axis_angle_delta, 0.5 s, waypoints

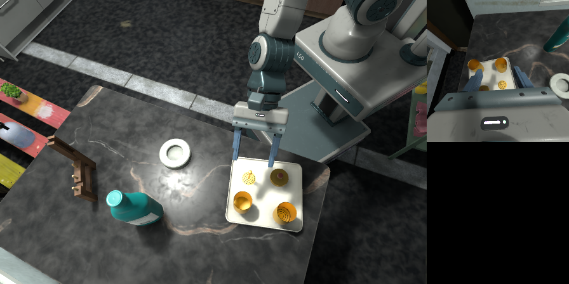R 550 189 192, 47 52 -71, 71 -71 -6, 70. Camera 700 331 700, -16 -40 -90, -86 50 -7

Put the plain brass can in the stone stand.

position: 4.7 4.5 -10.7; rotation: -0.84 -0.12 -0.52 4.8
